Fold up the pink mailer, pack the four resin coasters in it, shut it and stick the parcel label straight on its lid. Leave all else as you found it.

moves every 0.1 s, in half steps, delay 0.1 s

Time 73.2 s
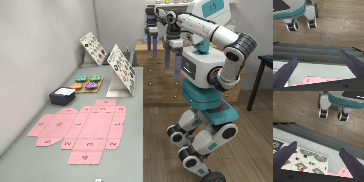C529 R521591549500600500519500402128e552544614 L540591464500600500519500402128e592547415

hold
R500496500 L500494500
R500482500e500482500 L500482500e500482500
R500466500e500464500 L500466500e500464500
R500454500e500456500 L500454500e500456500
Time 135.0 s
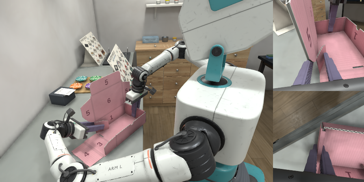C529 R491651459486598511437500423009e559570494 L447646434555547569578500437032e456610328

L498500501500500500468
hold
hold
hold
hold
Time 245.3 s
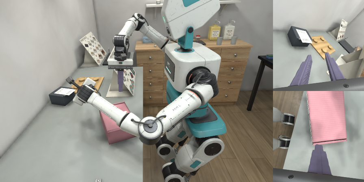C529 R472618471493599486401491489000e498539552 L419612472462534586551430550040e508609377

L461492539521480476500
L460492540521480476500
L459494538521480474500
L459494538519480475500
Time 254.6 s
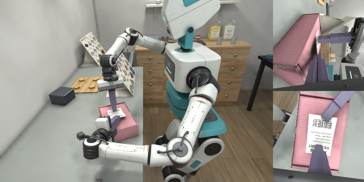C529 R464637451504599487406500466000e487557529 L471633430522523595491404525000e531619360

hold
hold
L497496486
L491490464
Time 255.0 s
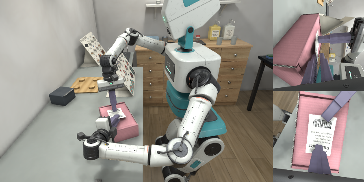C529 R464637451504599487406500466000e487557529 L471633430522522595491403524010e531620360

L489480447500498500500
L492470444500490500500
L499460445500482500500
L505454448500474500500
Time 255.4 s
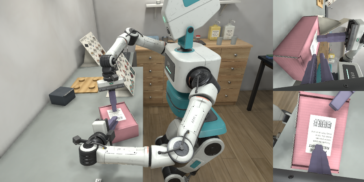C529 R464637451504599486406500466000e487557529 L469628421519522596490403524010e532617358

R501502502 L509450451500468500500
R500488500 L509448451499468498500
R505480484 L510446453500468500500
R515482459 L512446452500468500500
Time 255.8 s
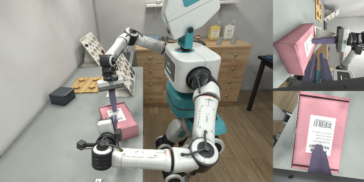C529 R464636451505599487406500466000e487557529 L471618409497522597485404522010e548610348

R520496450 L510454462502474499540
R514510462 L504466480502488499540
R507518479 L498482496500498500540
R503522492 L498492501500502500540
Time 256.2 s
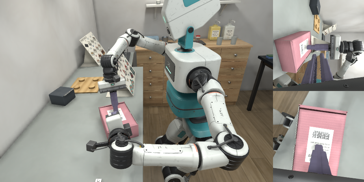C529 R468635442505599487406500466000e489557521 L473608402480522595481404518010e561599344

R500516500 L501500502501502502540
R500510500 L500502500500500500540
R500502500 L500502500500500500540
R501488497 L500500500500500500540
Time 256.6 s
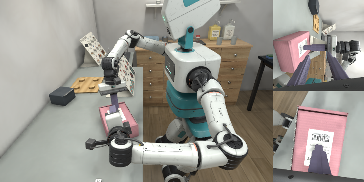C529 R468637441505599487406500466000e488558520 L473607402480522596482403519050e561600344

R507480483 L500500500500500500540
R515484459 L500500500500500500538
R518498451e516500452
R513510460e513504460
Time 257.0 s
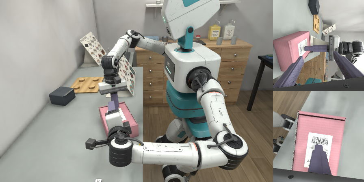C529 R470634437505599487406500466000e490558516 L473607402480522596482403519090e561600344

R507516479e505508479
R504520491
R501518497
hold
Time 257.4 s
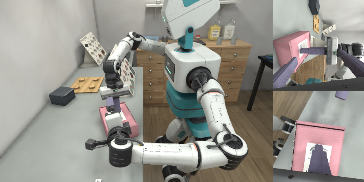C529 R472637431505599487406500466000e491559510 L473607402480522596481403518128e561600344

hold
hold
hold
R498468510500500500540
R497428526497500499540
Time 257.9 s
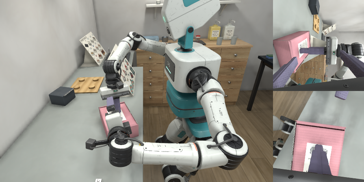C529 R472637431505599487406500466000e491559510 L473607402480522596482403519128e561600344

R492418555495500498540 L500498500
R490438583494498496540
R486450594494498496540
R487452596494500496540
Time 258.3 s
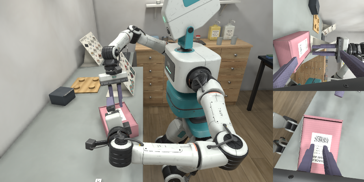C529 R470623442505599484406500466036e491551524 L473607402480522596482403518128e561600344

R489450595494500496540e507478599
R489452595494500496540
R487452596494500496533
R488456589496498496500
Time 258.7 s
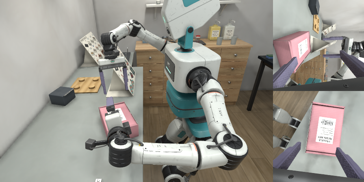C529 R468612463507597478406499466115e492547547 L473607402480522596482403518128e561600344

R494472555
R499492516500500500500
R500500500
hold
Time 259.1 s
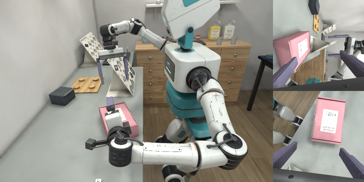C529 R466606475509596475406500465128e494547559 L473607402480522596481403518128e561600344

hold
hold
hold
hold
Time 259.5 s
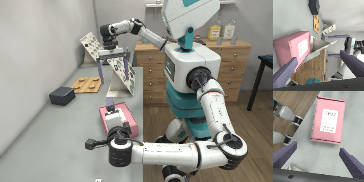C529 R466605475509597476406499465128e494547559 L473607402480522596481403518128e561600344

hold
hold
hold
hold
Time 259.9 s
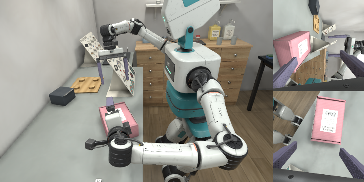C529 R466606475509597476406500465128e494547558 L473607402480522596482403518128e561600344

hold
hold
hold
hold
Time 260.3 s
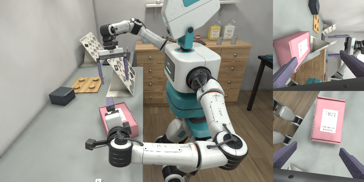C529 R466606475509597476406500465128e494547558 L473607402480522596482403518128e561600344

done
